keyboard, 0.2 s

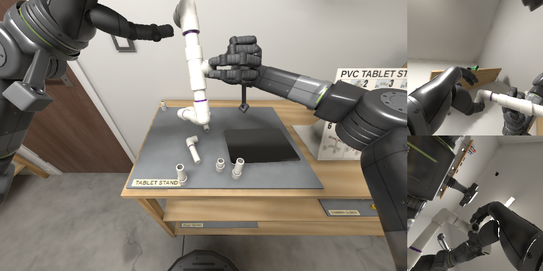R 13 88 252, -87 -19 -46, 49 -44 -75, 19, tips 16 30 124, 24 63 125, 6 65 125, -11 43 56, -22 42 51. L -50 3 263, 89 19 42, -32 91 26, 51, tips 15 -14 124, 24 -80 125, 7 -80 125, -10 -40 66, -22 -39 60. Base. Head 0 35. Camera 410, 0 71 71, 100 0 0

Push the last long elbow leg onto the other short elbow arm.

R> x15 thumb -1 1 0 middle 0 -1 -1 L> d3 f4 w3 k1 q1 l3
